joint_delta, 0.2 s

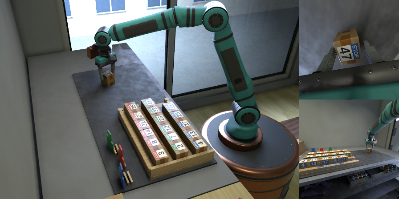R joints 7 20 87 0 73 42, 838 -86 59, 0 0 -100, 75 67 0, 66. Camera 677 1324 852, -4 -83 -56, -100 5 0

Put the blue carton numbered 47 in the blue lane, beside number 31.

R500500499499501501480
